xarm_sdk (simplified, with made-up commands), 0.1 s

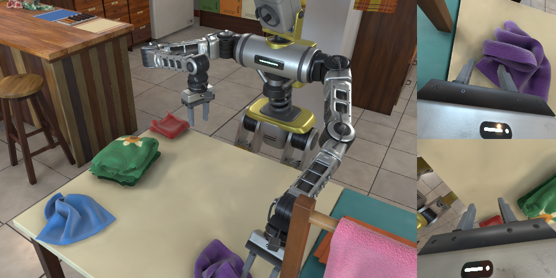R 358 -131 1001, 0 0 -100, 96 -28 0, 51. L 723 320 863, 62 -6 -79, -3 -100 5, 52. Base. Camera 1223 538 1659, -67 -48 -56, -59 81 1
right.set_servo_cartesian([358.4, -131.0, 1000.5, -179.9, -0.2, 73.9])
right.set_gripper_position(391)
left.set_servo_cartesian([723.4, 320.2, 862.9, 176.0, -38.0, 1.0])
left.set_gripper_position(404)
base.move(0.0, 0.0, 0.0)

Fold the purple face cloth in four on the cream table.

left.set_servo_cartesian([724.5, 320.8, 859.6, 176.1, -38.1, 1.0])
base.move(-0.1, 0.0, 0.0)
